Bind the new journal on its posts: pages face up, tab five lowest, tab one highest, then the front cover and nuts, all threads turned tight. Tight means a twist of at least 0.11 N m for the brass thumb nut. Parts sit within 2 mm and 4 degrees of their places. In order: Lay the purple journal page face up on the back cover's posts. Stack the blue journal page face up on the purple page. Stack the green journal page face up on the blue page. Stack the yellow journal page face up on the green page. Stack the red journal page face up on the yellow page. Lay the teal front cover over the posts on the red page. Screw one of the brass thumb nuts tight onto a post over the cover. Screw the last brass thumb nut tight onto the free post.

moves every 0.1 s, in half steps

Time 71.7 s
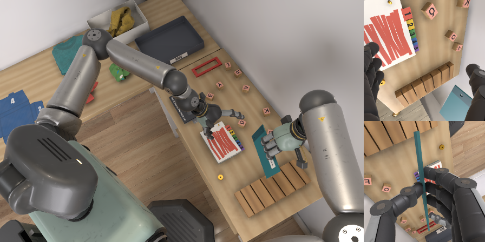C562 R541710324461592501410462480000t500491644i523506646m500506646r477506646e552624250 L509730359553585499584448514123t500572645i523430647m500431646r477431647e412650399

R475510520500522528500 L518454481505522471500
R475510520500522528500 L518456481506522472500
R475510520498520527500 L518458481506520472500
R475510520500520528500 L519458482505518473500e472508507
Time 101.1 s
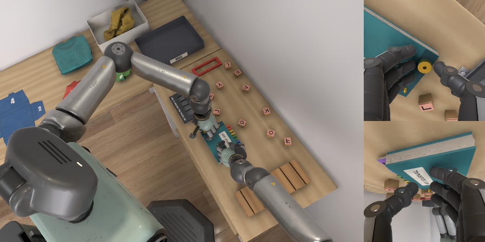C562 R509759347485574566402500479016t500482645i523516647m500516646r477516647e558672242 L489761369500600500418500558026t500523645i523479646m500479647r477479646e426661393

L500500500500386500500e502500499
L498502501500384500500t500497500i500503500m500503500r500503500e504504499
L498500501500386500500t500495500i500504500m500505500r500504500
L498500501500392500500t500495500i500504500m500505500r500504500e496518501
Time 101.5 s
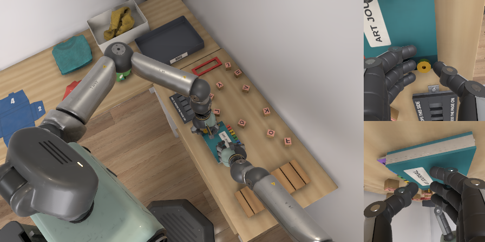C562 R509759347485574566402500479016t500482645i523516646m500516646r477516647e558672242 L489761369500600500403500475024t500522645i523480646m500480647r477480646e426662393

L497502500500404500500t500495500i500504500m500505500r500504500
L497502500500430500500t500498499i500500499m500501499r500499500
L497502500500468500500t500494497i500502499m500504498r500502499
L497500500t500489495i500504498m500507497r500504498
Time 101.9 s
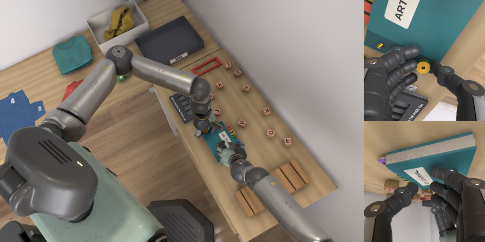C562 R509759347485574566402500479016t500482645i523516646m500516646r477516647e558672242 L489761369500600499435500424018t500517645i523484646m500482647r477483646e425665394

Lt500489495i500505498m500508497r500506498
Lt500489496i500505499m500509498r500505499
Ri500509504 L500498500500510500500m500510497
L500498500500526500500m500511497r500502500
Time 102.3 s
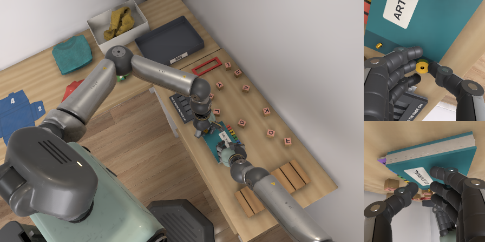C562 R509759347485574566402500479016t500482645i523516646m500516646r477516647e558672242 L489761369500600500434500425015t500514643i523489644m500482647r477489644e425665394

L500500503500546500500i500502500m500512497r500502500e506488498
R498514497 L500500503500568500500
L500498500500588500500t500491497
L500500500500604500500t500492497m500510496e512474496
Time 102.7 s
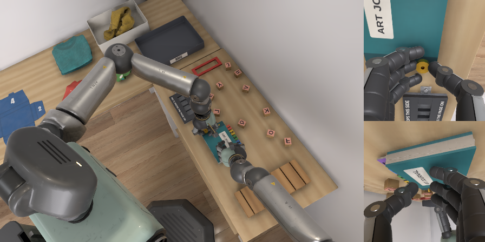C562 R509759347485574566402500479016t500482645i523516647m500516646r477516647e558672242 L489761369500600500406500465015t500514644i523491644m500482647r477491644e426662393

L500500500499612498500t500493498i500499501m500510497r500499501
Ri500510504 L500498500499616498500t500494498i500498501m500509497r500498501
L502498499498616501500m500508498e513474494
L502500499500614500500t500495498i500498500m500507498r500498500
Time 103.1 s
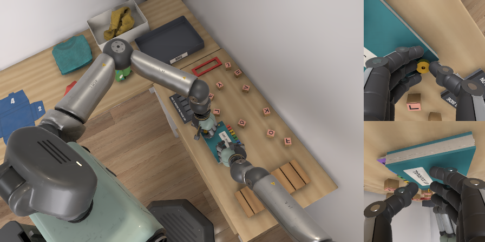C562 R509759347485574566402500479016t500482645i523516646m500516646r477516647e558672242 L489761369500600500412500548015t500516644i523490645m500483647r477490645e428656393

L502500499500616500500m500506498r500498500e514470492
L502498499500614500500t500495498i500498500
L502498499498614501500t500494498
L500500497498614501500t500492497i500500501m500506498e514468489
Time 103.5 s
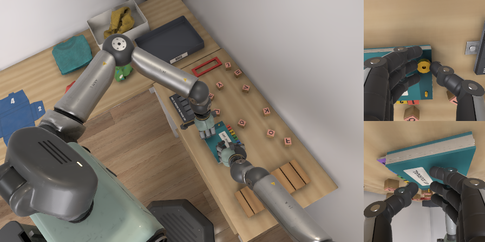C562 R509759347485574566402500479016t500482645i523516647m500516646r477516647e558672242 L489761369500600500480500598016t500517644i523488645m500483647r477488645e430650391

L500500497499614498500t500491497i500501500m500507498r500501500
L500498497499614498500i500502500
L500498497500616500500r500502500e519468482
Ri500511504 L500498497500614500500r500501500e514484489
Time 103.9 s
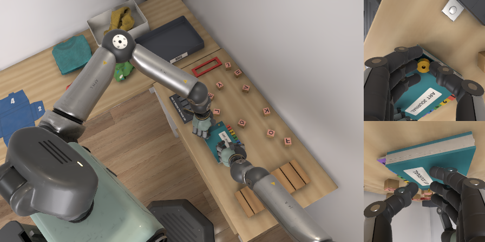C562 R509759347485574565402500479016t500482645i523516647m500516646r477516647e558672242 L489761369500600500561499579015t500516644i523489645m500483647r477489645e433643388

L499498496498616501500t500493498e506494495
L499500496498614501500t500495498i500499500r500499500e503500498
L499500496500616500500m500507497e502502499
L498498497500616500500t500496499i500498501m500506498r500498501e502498499
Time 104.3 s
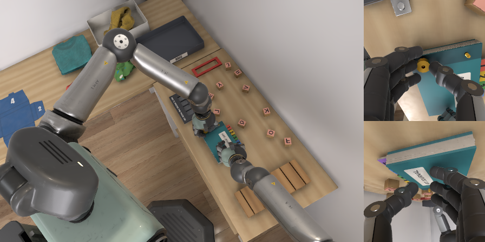C562 R509759347485574566402500479016t500482645i523516647m500516646r477516647e558672242 L489761369500600500600500504015t500516644i523489645m500483647r477489645e434642387

Ri500510503 L498498497498614501500t500497499e501506502
L498500497498614501500r500499500e501508502
L499500498500614500500t500496499m500507498e500500500
L497498500500614500500e500502500
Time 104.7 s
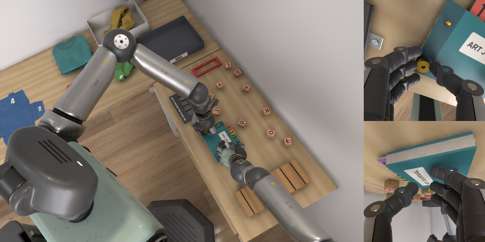C562 R509759347485574566402500479016t500482645i523516646m500516646r477516647e558672242 L489761369500600500576500434016t500516645i523487646m500483647r477488646e434642387

L497498500500614500500
L497500500500616500500e510484490
L497498500500610500500t500498499m500503499
Ri500509504 L498498501500596500500t500500499m500499500
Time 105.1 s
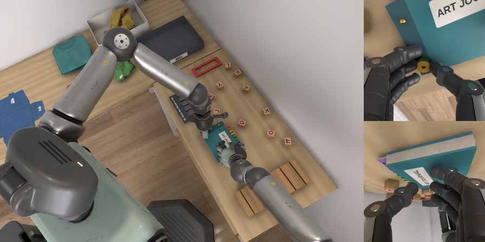C562 R509759347485574566402500479016t500482645i523517646m500516646r477516647e558672242 L489761369500600500490500401016t500516645i523487646m500483647r477487645e435639386

L498498501500570500500t500501500i500499500
L498500501500532500500m500499500r500499500
L498500501t500501500i500498500m500499500r500498500
Lt500501500i500498500m500499500r500497500
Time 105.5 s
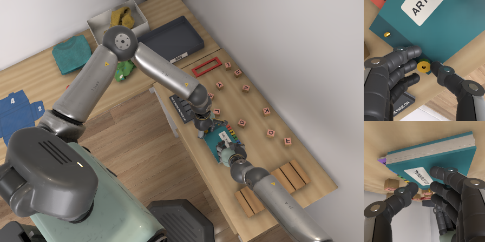C562 R509759347485574566402500479016t500482645i523516647m500516646r477516647e558672242 L489761369500600500459500409019t500518645i523486646m500481648r477487645e437637384

Lt500505500i500494500m500495500r500494500
Lt500506500i500494501m500497500r500494501
Lt500505500i500495500m500498499
L500498500500496500500t500502500i500497500m500500499r500497501
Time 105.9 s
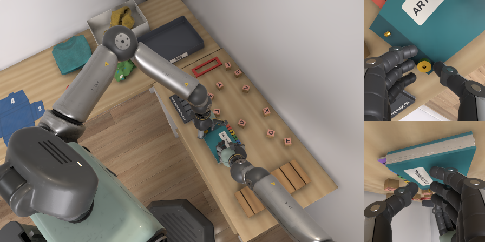C562 R509759347485574566402500479016t500482645i523516647m500516646r477516647e558672242 L489761369500600500459500409027t500523645i523481647m500478647r477481646e437637384

L497498500500482500500m500501499
L497498500500466500500
L497498500500442500500
Ri500509503 L500498500500422500500t500499500
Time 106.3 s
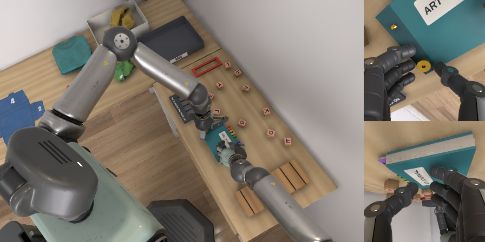C562 R509759347485574566402500479016t500482645i523516647m500516646r477516647e558672242 L489761369500600500477500403027t500523645i523479646m500479647r477480647e436639386

L498498501500404500500e479546525
L497500500500392500500
L496502501500388500500
L497500500502388499500
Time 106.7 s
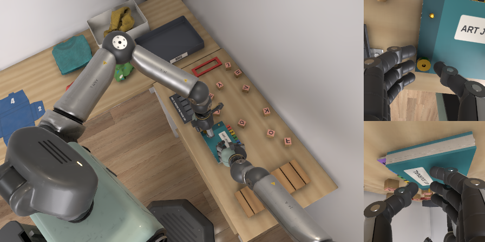C562 R509759347485574566402500479016t500482645i523516646m500516646r477516647e558672242 L489761369500600500559500419026t500523645i523479646m500479647r477480647e431647390

L499500498502386499500
L500500500500386500500
L498500501500386500500e492526506
L497500500500388500500e495516504
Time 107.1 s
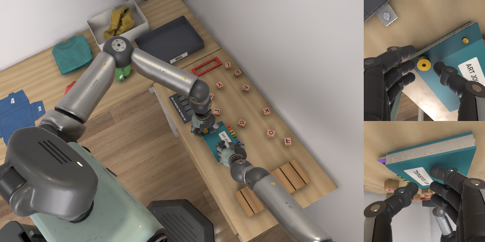C562 R509759347485574566402500479016t500482645i523516646m500516646r477516647e558672242 L489761369500600500598500482026t500523645i523479646m500479647r477480647e428654392

L499498498500386500500
Re498508504 L497500500500386500500e495522504
L497500500500386500500
L499500498500388500500
